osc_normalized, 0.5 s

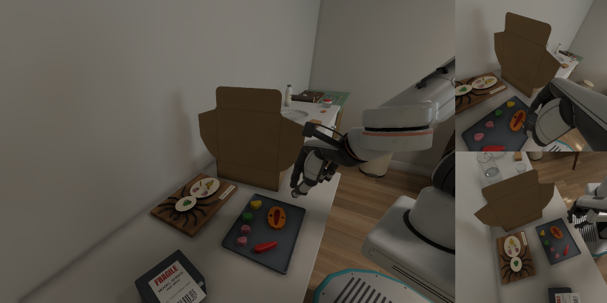R 343 306 192, 25 21 -94, 69 -72 2, 4, tips 22 48 174, 23 85 175, 9 62 102, -14 57 91, -30 56 82. Camera 86 725 549, 71 -53 -46, -61 -79 -3

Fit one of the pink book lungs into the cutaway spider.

[0.225, 0.571, -0.376, -0.148, 0.127, 0.465, 0.68, -0.003, -0.025, 0.007, -0.009, 0.028, 0.006, 0.000, -0.006, 0.003, 0.000, 0.000, 0.000, 0.000, 0.000, 0.000]
